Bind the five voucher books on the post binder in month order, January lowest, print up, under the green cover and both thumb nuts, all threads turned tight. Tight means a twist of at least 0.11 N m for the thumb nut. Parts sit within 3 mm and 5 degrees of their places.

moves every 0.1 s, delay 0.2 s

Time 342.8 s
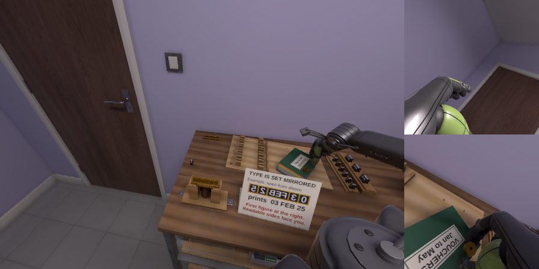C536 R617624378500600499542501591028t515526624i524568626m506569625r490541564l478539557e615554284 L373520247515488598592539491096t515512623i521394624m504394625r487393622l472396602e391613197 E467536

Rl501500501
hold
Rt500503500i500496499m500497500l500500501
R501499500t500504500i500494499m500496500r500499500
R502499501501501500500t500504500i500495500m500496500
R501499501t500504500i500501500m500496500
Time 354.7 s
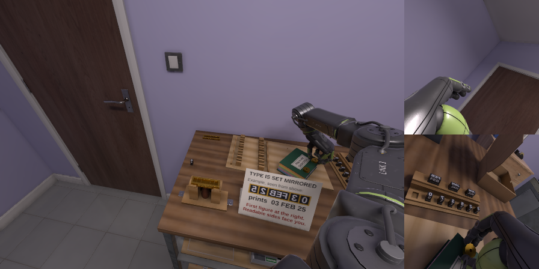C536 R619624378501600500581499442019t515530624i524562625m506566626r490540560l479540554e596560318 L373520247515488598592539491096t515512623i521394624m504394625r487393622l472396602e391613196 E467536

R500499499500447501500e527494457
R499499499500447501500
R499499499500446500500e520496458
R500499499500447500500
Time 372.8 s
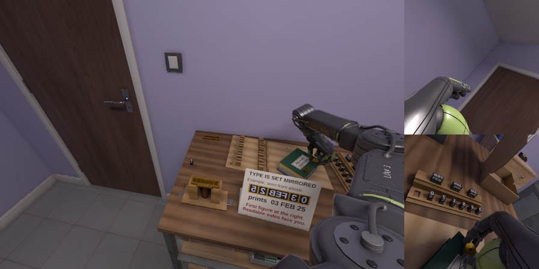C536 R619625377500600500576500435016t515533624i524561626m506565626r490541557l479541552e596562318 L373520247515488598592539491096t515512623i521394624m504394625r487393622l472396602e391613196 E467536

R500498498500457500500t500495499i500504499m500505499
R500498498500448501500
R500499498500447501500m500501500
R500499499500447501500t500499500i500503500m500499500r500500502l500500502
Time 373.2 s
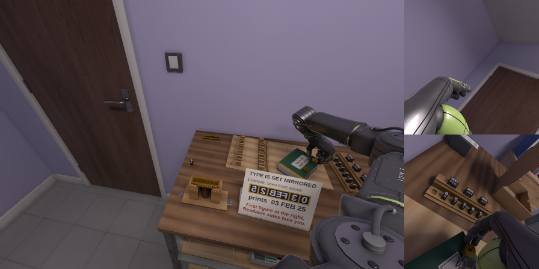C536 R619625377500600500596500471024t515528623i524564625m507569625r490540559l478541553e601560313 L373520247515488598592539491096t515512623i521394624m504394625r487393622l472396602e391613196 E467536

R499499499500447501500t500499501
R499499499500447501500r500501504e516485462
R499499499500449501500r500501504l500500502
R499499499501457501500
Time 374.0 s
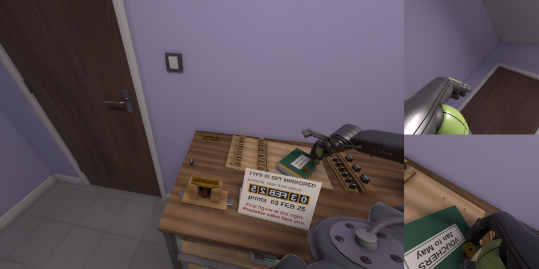C536 R619625377500600499541501591028t515526624i524568625m507568625r490540564l478540557e614547286 L373520247515488598592539491096t515512623i521394624m504394625r487393622l472396602e391613197 E467536

Ri500500501
R500499500500500500500
hold
hold
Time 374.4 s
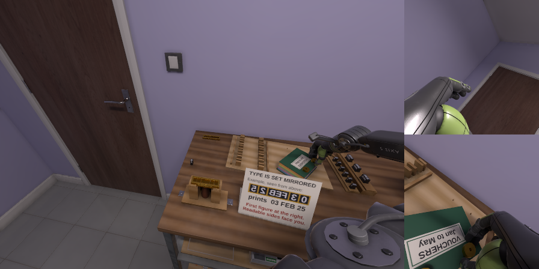C536 R619625377500600500528500596027t515526624i524568625m507568625r490541566l479539560e614544286 L373520247515488598592539491096t515512623i521394624m504394625r487393622l472396602e391613196 E467536

Rt500501500i500497500m500498500
R500499500500501500500t500504500i500494500m500495500
R500499500500502500500
R499499500500504500500t500504500m500495500
R498499500499515500500t500499500m499500500e500504502
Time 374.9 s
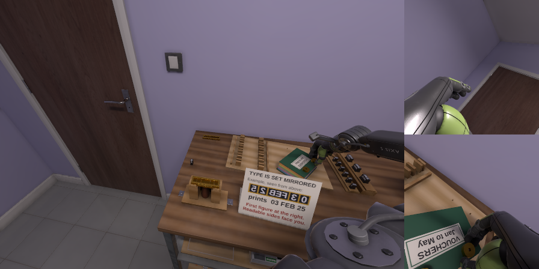C536 R619625377500600500529500596022t515528624i524564626m507565625r490541566l479539560e614544286 L373520247515488598592539491096t515512623i521394624m504394625r487393622l472396602e391613196 E467536

R498499500499527499500t501514496i498491497m499494497r500500499l500500499e501513504
R499499501500533499500t503527490i497485495m499488494r500500497l500500497
R500498501501540499500t504532487i497483494m499485493
R500498500501548499500t504527490i498487495m500488495r500500497
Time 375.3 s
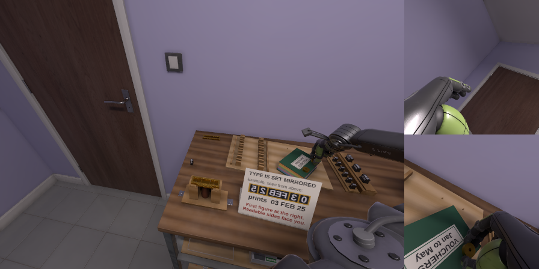C536 R619625377500600499554501584017t515530624i524561625m506563625r490541565l479539559e614546287 L373520247515488598592539491096t515512623i521394624m504394625r487393622l472396602e391613197 E467536

R501498500500553499500t504528489i498486495m500486495r500500497l501501498
R501497500500554499500t504526490i498487495m500488495l501501498
R500498500500554499500t503523492i498490497m499490496r500500497l501501498
R500498500500554499500t503519494i498492497m499492496r499500497l500500498
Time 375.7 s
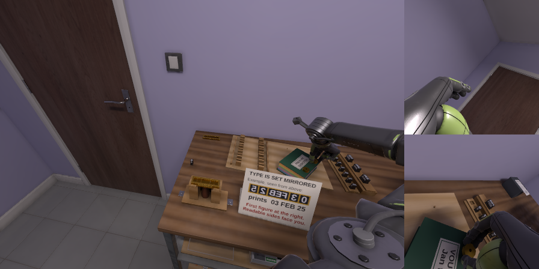C536 R619625378500600500596500526015t514531624i524559625m506562625r491541561l479540556e610552298 L373520247515488598592539491096t515512623i521394624m504394625r487393622l472396602e391613196 E467536

R499497499500553500500t503515496i498494498m500493497l500500498
R499497499500552500500t503512497i499495498m500495498r500500498
R499497499500535500500t501505499i500497499m500497499r501500500e475511527
R498498498t499500500i500499500m499500500r500500501l500500501
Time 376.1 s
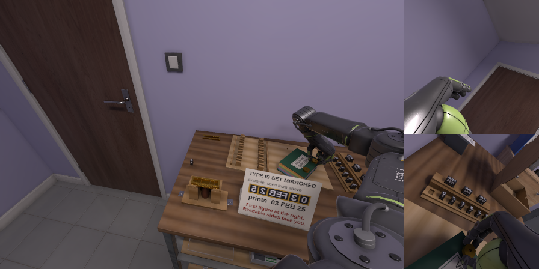C536 R619625377500600500586500448016t514530624i524560625m506563625r490540558l479540553e600561314 L373520247515488598592539491096t515512623i521394624m504394625r487393622l472396602e391613196 E467536

R499498498500486500500t499497500i500501500m500502500
R499498498500463500500t500495500i499503500m500504500r500500501
R499498498500451501500t500495499i499507499m500505499r500500502l500500502
R500499499500447501500t501497500i499507499m501503500r500499503l501499504
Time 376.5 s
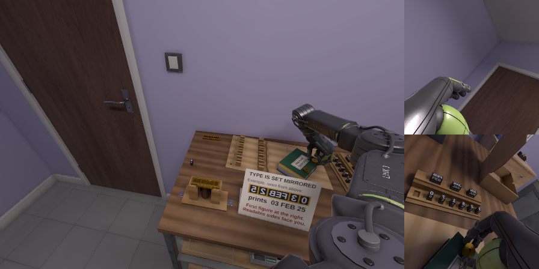C536 R619625377500600500583500445020t514528624i524563626m505565625r490540559l478540554e596563318 L373521247515488598592539491096t515512623i521394624m504394625r487393622l472396602e391614196 E467536

R500499499500447501500t501499500r500500502e526483461
R499499499500447501500i500501500r500500502l501499503
R498500499500446501500r500500502l500500502
R499499499500447501500e513484466
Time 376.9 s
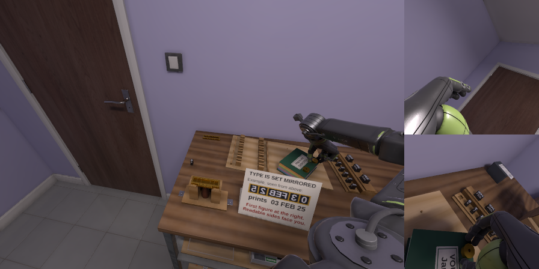C536 R619625378500600500598500521030t515525624i523570625m506568625r491540562l479539558e608554303 L373520247515488598592539491096t515512623i521394624m504394625r487393622l472396602e391613196 E467536

R500498499500453501500r500500502l500500501
R499499499500461501500
R500500499500466501500r500500502e500484492
R500499500501473501500t500504500i500496500m500495500
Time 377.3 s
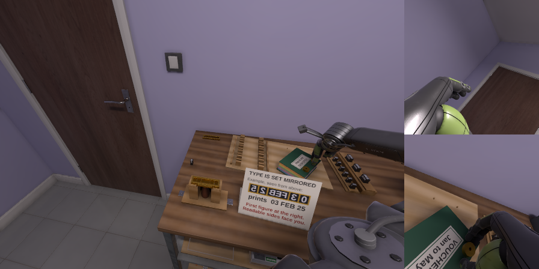C536 R619625377500600499557501582029t515525624i523569625m506568625r491540564l479539559e613548289 L373520247515488598592539491096t515512623i521394624m504394625r487393622l472396602e391613197 E467536

R500499501501486500500m500495500e498491501
Ri500496500m500495500
R500499500500501500500t500503500i500496500m500500499
R499499499500507500500t500503500i500496500e501503499
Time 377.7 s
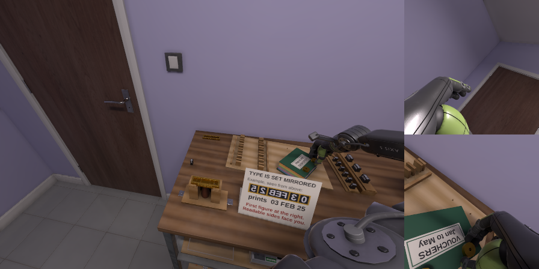C536 R619625378500600500528500596022t515528624i523565625m506565626r491540566l479539559e613543287 L373520247515488598592539491096t515512623i521394624m504394625r487393622l472396602e391613196 E467536

R499499499500519500500t500503500i500501500m500501500e502509499
R499499500500530500500t501510497i499495498m500493498r499501499l500500499e502516502
R499499500500535499500t503524491i498487495m499486495r500500497l500500497
R499498501500543499500t505534484i497480493m499481492
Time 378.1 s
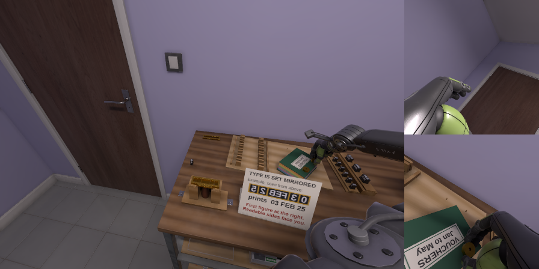C536 R619625377499600500546500589020t514530624i524565625m506565625r491540566l479539559e614544287 L373520247515488598592539491096t515512623i521394624m504394625r487393622l472396602e391613197 E467536

R499498501500551499500t505532485i497482493m499484492r500500497
R500498501500553499500t505531486i497482494m499485493r500500497l501501498
R500497501500554499500t505530487i498484494m499487494r500500497l501501498
R500497500500554499500t504527489i498485495m499488495r500500497l501501498
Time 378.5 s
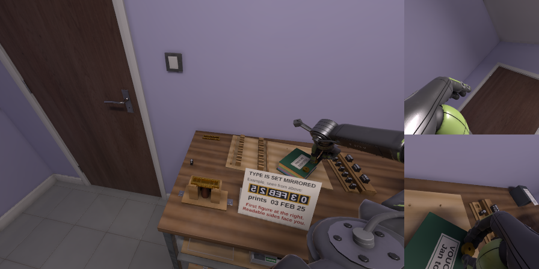C536 R619625377500600500592500539015t514532624i523563625m506561624r490540562l479539557e611550295 L373520247515488598592539491096t515512623i521394624m504394625r487393622l472396602e391613197 E467536

R499498500500554499500t504523491i499488496m500490496r500500497l500500498
R499497499500553499500t504519493i498490497m500491497l500500498
R499497498500548500500t503514496i499493498m500494498
R499498498500528500500t501505499i499497499m500498499r500500501l500500501
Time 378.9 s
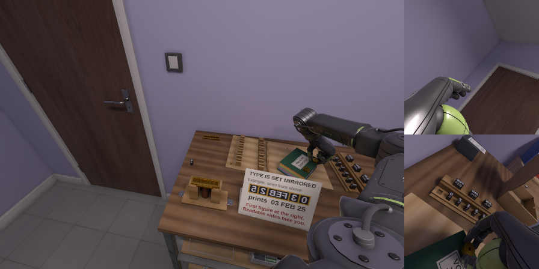C536 R619625378500600500592500460015t514532624i524563625m506562625r491540559l479540554e602559311 L373520247515488598592539491096t515512623i521394624m504394625r487393622l472396602e391613196 E467536

R499498499500504500500t499499500i500501500m500501500
R499497499500478500500t499497500i500503500m500503500
R500498498500459500500t499495500i500504500m499504500
R500499498500450501500m499503499
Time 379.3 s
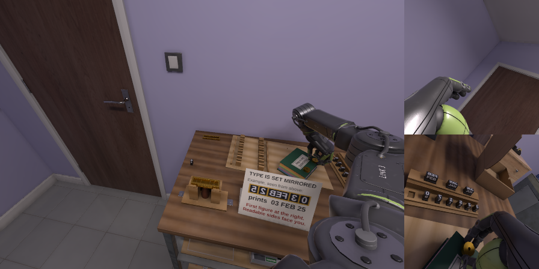C536 R619625377500600500577500436019t515531624i524566626m506564626r491540560l479540554e594564320 L373520247515488598592539491096t515512623i521394624m504394625r487393622l472396602e391613196 E467536

R500499499500447501500t500497500i500501500e528479462
R499499499500446501500m501501500r500500502l501499502
R498499499500446501500t501499500m501501500l500499504e520481462
R499499499500447501500
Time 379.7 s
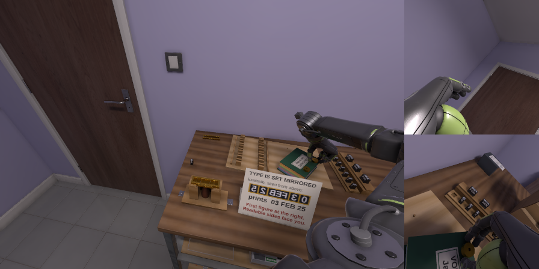C536 R619624378500600500600500508026t514526624i524568626m505567625r491540560l479540554e606555306 L373520247515488598592539491096t515512623i521394624m504394625r487393622l472396602e391613196 E467536

R499499499500448501500m501501500r500500502e512486467
R500499499500455501500l500500502
R499500499500464501500r500500502
R500501499500468501500r500500502e499484495
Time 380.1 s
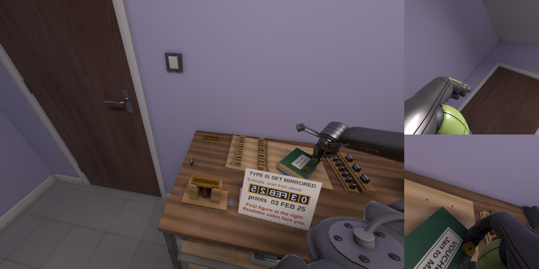C536 R619625377500600499564500577027t515526624i524568625m506568625r491540563l478539558e613548290 L373520247515488598592539491096t515512623i521394624m504394625r487393622l472396602e391613197 E467536

R499500500500476501500
R499500500501489500500r499500502e498492502
hold
hold
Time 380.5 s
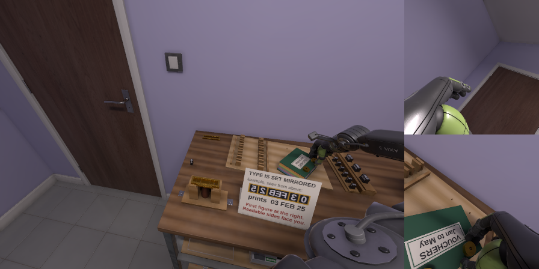C536 R619625378500600500529500596028t515526624i523568625m506568625r491540565l478539559e613543287 L373520247515488598592539491096t515512623i521394624m504394625r487393622l472396602e391613197 E467536

Rr500501500
R500500501t500504500i500495500m500495500r500501500
R501500502
R501500502499501500500i500495500
R501500500499502500500t500503501i500494500m500495500
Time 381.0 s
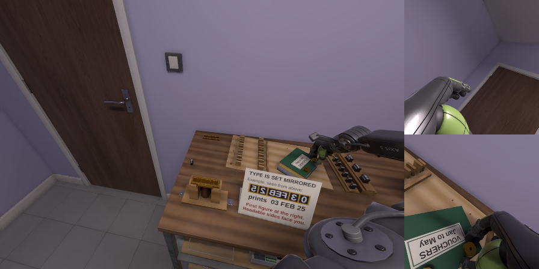C536 R620625378500600501528499596024t515527624i524566626m507566625r490540566l478539559e613542287 L373520247515488598592539491096t515512623i521394624m504394625r487393622l472396602e391613197 E467536

R500500499499509500500t500498500i500494500m500495500e500502502
R500500499499521499500i500494500m499500500
R499501499500529499500t501508498i499495498m499496498e499506507
R500500499500534499500t502525492i498489495m499488494r500500498l501500498
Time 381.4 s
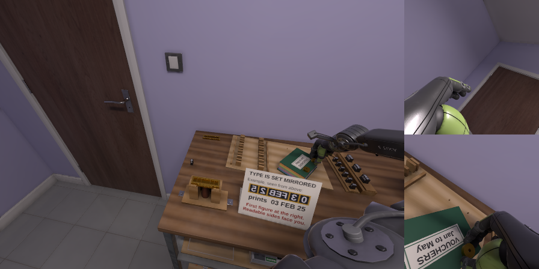C536 R620625378499600500538500593020t515528625i524561626m507563626r490540566l478539559e613543288 L373520247515488598592539491096t515512623i521394624m504394625r487393622l472396602e391613197 E467536

R501500499500543499500t504538484i496483492m499481491r500500497
R501499500500551499500t505540481i496480491m499479490l501500497
R501499500500554499500r500500497
R501498500500555499500r500500497l501500498
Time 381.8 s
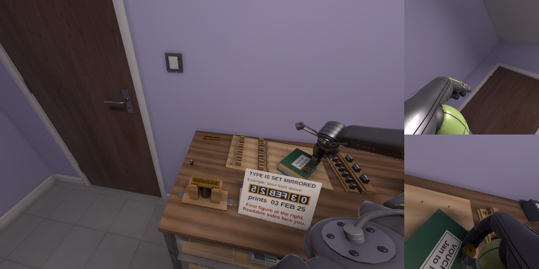C536 R620625378499600500582500557014t515531624i524559625m505562625r490540564l479539558e612546293 L373521247515488598592539491096t515512623i521394624m504394625r487393622l472396602e391614197 E467536

R501498499500555499500m502483491l501500498
R500498499499549499500t503528488i497486494m502487493l500500499
R500498499499528499500t501508498i499496499m501496499r500500501l500500501
R499498498500502499500t500498500i500501500m500501500
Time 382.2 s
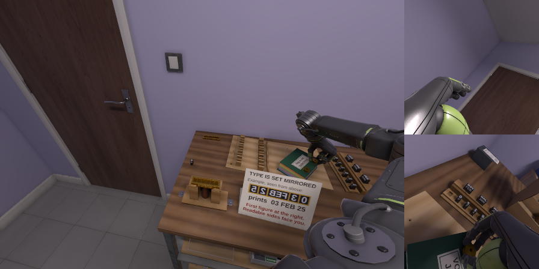C536 R620625378500600501598500478012t515532624i524559625m502560624r490540561l479539555e605557308 L373521247515488598592539491096t515512623i521394624m504394625r487393622l472396602e391614196 E467536

R500498498500474500500t500496500i500503500m500503500
R500499498500455501500t500495500i500506500m500505500
R500499498500447501500t500495500i500508500m501507500r500500502l500500502e522474463
R499499499500445501500t500496500i500506500m503505500
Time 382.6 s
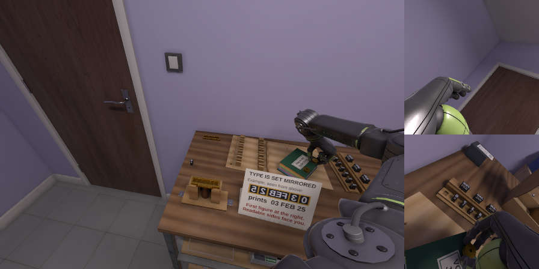C536 R620625378500600500598500480017t515529624i524561625m502562625r490540562l479539556e603558309 L373521247515488598592539491096t515512623i521394624m504394625r487393622l472396602e391614196 E467536

R498499499500445501500r500500502
R498499499500448501500t500499500m503500500r500500502l500500502e510482471
R499500499500458501500t500501500
R499500499500467501500e501486490
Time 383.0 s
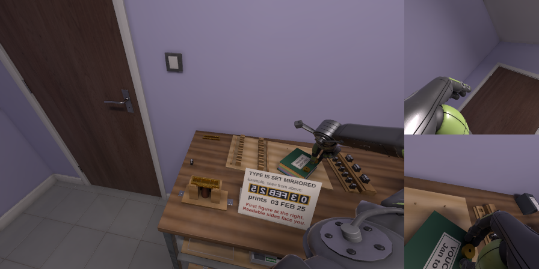C536 R620625378500600499576500565029t515524624i524568625m505568625r490540564l479539558e611547295 L373520247515488598592539491096t515512623i521394624m504394625r487393622l472396602e391613197 E467536

R499501498500472501500r500500501e497483498
R499500499500476500500
R499500500500486500500
R499500500500495500500
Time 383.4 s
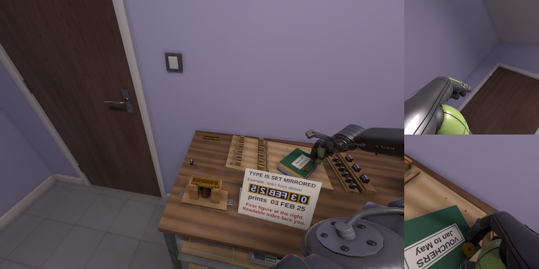C536 R620625378500600500536500593028t515525624i524569625m506568625r490540566l478539560e612540289 L373520247515488598592539491096t515512623i521394624m504394625r487393622l472396602e391613197 E467536

R499500500
Ri499500501
hold
Rt500504500i500496500m500496500
R499501499500501500500i500495500
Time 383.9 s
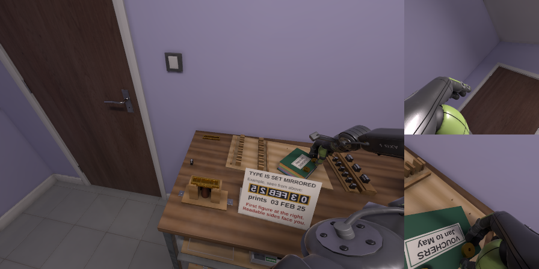C536 R620624378500600500528500596028t515525624i523568625m506568625r490540566l478539560e612540289 L373520247515488598592539491096t515512623i521394624m504394625r487393622l472396602e391613197 E467536

Ri501494499m500496500
R499500499499502500500t500503500i500494500m500496500
R499501499499505500500t500499500i500494499m500496500
R499501499499514500500t500499500i500499500m501500500
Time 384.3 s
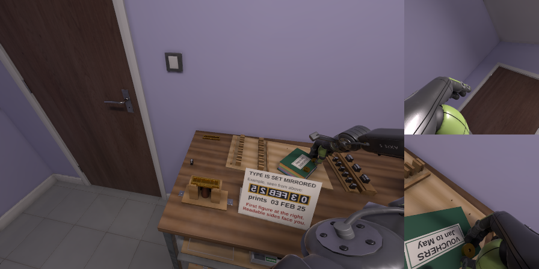C536 R620624378500600501529499596021t515528624i524564625m506564625r490540566l478539560e612539289 L373520247515488598592539491096t515512623i521394624m504394625r487393622l472396602e391613197 E467536

R499501499499525500500t501516495i499493497m500494497r500501499l501500499e499504506
R499500499500532499500t503531488i497486494m499486493r500500497l501500497
R500500500500537499500t505539482i496481492m499481490
R501499500500540499500m499481490r500500497
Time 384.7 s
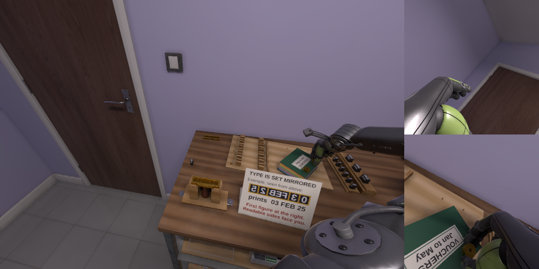C536 R620625378499600500548501588019t515529624i524561625m506564625r490540566l479539559e612540290 L373520247515488598592539491096t515512623i521394624m504394625r487393622l472396602e391613197 E467536

R501499500500540499500i497481493m500481491r500500497l500500498
R500499500500533499500i497481492r500500497l501500498
R500499499500517499500r500500497l501501498
R500499499m497480490r500500497l500501498
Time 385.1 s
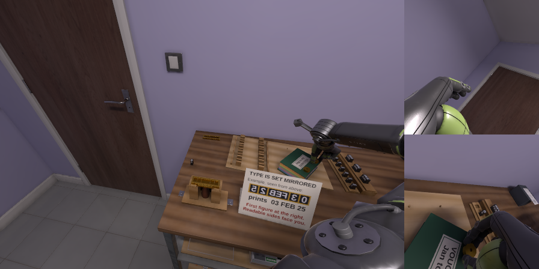C536 R620625378500600500591500542015t513532623i524559625m507563625r490540562l479539556e610545297 L373520247515488598592539491096t515512623i521394624m504394625r487393622l472396602e391613196 E467536

Rt509537481l500500498
Rr500501497l500500498
Rt505522492i498490496m501489495r500500499l500500499
Rt499502500i500499500m502499500r500500501l500500501
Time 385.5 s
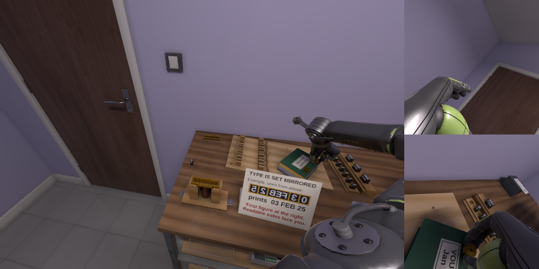C536 R620625378500600501594500534014t513532623i523560625m504562625r491540559l479540553e609548300 L373520247515488598592539491096t515512623i521394624m504394625r487393622l472396602e391613196 E467536

R501499499500499500500t498497500i501501500m502503500
R500499499500498500500t498496500i500503500m501505500
Rt499494500i500507500m501508500r500500502l500500502
Rt501494500i500508500m501507500r500500503l501499502
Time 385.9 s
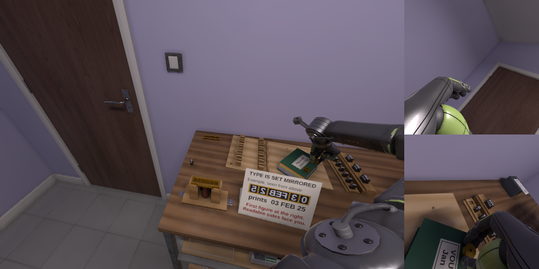C536 R620625378500600500594500535019t513529624i524561625m505564625r491540559l479540554e609547300 L373520247515488598592539491096t515512623i521394624m504394625r487393622l472396602e391613196 E467536

Rt502494500i500508500m501502500r500500504l501498503
Rt503496500i500503500r499501503l501499503
Rr499501503l500500502
Rt501504501i500497501m500496501r500500503l500501503
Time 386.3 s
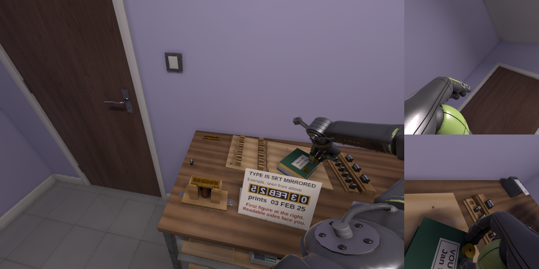C536 R620625378500600500593500536032t514523624i524570625m506570625r491540563l479539557e609547299 L373520247515488598592539491096t515512623i521394624m504394625r487393622l472396602e391613196 E467536

R499499499500501500500
Ri500496500m500495500
R499500499500501500500t500505500i500493500m500494500
R499500500500506500500t500506500i500493500m500494500
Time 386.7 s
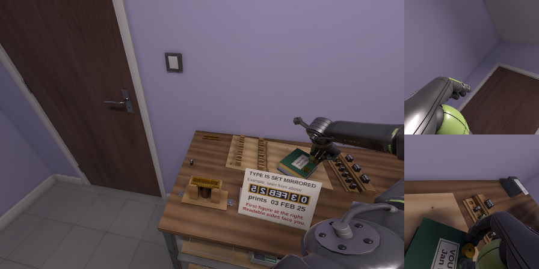C536 R620625378500600501594499535028t515525625i524568626m507567626r490540566l479539560e609547299 L373520247515488598592539491096t515512623i521394624m504394625r487393622l472396602e391613196 E467536

R499499500500516500500i500494500m500499500
R499500500500523500500t500505499i500499499
R499500500500526500500t501510497i499493498m499493497r499500499l500500499
R499499500499522500500t504524491i498487495m499485494r500500497l500500497
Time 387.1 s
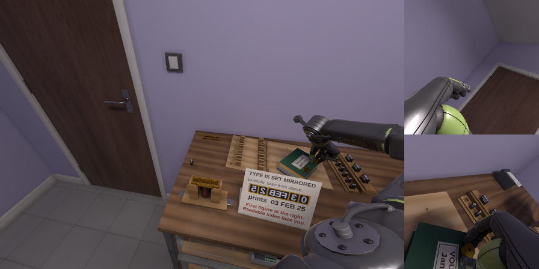C536 R620625378500600501598500519019t514529625i524563626m507564626r491540566l479539560e608549301 L373520247515488598592539491096t515512623i521394624m504394625r487393622l472396602e391613197 E467536

R499499500499511499500t507536483i496480492m499479490
R499499499500503499500t508539481i496479492m499478489r500500497
Rt508535484i496482493m498480490r500500497l501501498
Rt506531486i497485494m496481491l501501498
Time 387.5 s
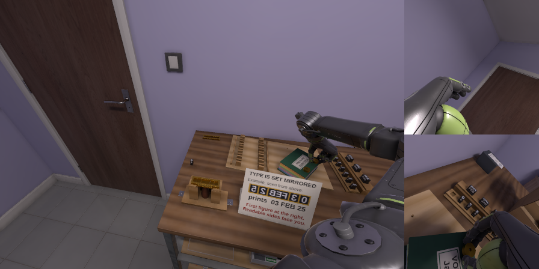C536 R620625378500600500600500495016t513531624i524561625m508563626r490540563l479539557e605555307 L373520247515488598592539491096t515512623i521394624m504394625r487393622l472396602e391613196 E467536

Rt504524491i497489496m496485494
R499499499500499500500t501507498i500496499m500496499r500500501l500499501
Rt500498500i501501500m502501500
R499499499500499500500t500496500i501503500m503503500
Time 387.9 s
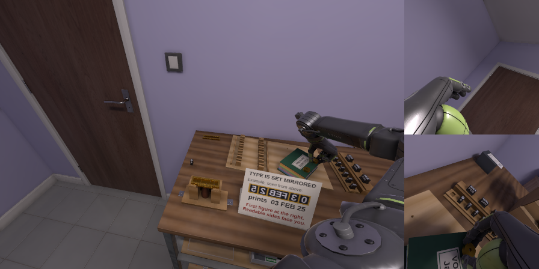C536 R620625378500600500600500495015t514531624i524560625m507563626r490540561l479540555e605555307 L373520247515488598592539491096t515512623i521394624m504394625r487393622l472396602e391613196 E467536

R499499500500498500500t500495500i500506500m502506500r500500501l500500501
Rt500493500i500508499m500507499r500500502l500500502
Rt501496500i499507499m499506499
Ri499503500m497503499r500500502l500500502
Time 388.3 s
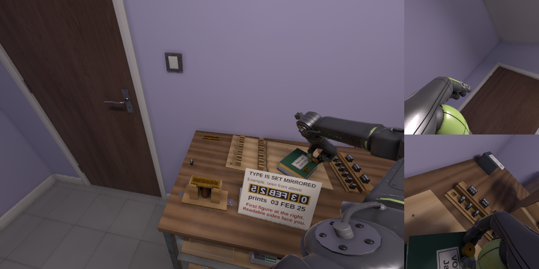C536 R620625378500600500600500497025t514527624i525565625m510567626r491540563l479539557e605554307 L373520247515488598592539491096t515512623i521394624m504394625r487393622l472396602e391613196 E467536

Rm497500500
Rt501500501m498498501r500500502
hold
R500499499
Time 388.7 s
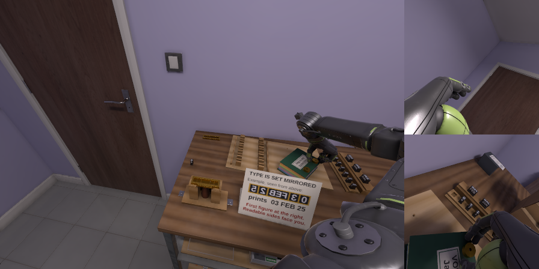C536 R620625378500600500600500497032t515524624i524570625m507571625r491540565l479539559e606554306 L373520247515488598592539491096t515512623i521394624m504394625r487393622l472396602e391613196 E467536

R500499499t501501500
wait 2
R499492499t500498500i500503500m500503500
R498484499501499500500t500495500i500505500m500506500
R495479499502496498500t500488500i500511500m500512500
